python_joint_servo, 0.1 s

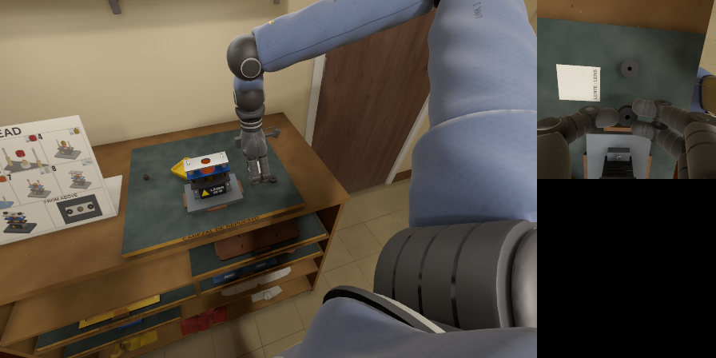R joints 125 53 -130 126 -70 13 -7, 596 -330 62, -5 1 -100, -97 26 5, 16, tips 0 -21 158, 15 17 160, -15 17 160. Torso joints 628. Base. Camera 123 -54 587, 58 -41 -70, -57 -82 0
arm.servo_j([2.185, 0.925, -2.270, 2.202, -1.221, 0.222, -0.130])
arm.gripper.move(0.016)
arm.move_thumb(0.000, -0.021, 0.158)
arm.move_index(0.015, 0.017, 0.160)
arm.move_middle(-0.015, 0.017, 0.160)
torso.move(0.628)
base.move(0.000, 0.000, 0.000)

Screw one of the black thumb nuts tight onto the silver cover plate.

arm.servo_j([2.255, 0.906, -2.250, 2.202, -1.262, 0.303, -0.333])
arm.gripper.move(0.001)
arm.move_thumb(0.000, -0.017, 0.157)
arm.move_index(0.015, 0.014, 0.158)
arm.move_middle(-0.015, 0.013, 0.158)
torso.move(0.630)
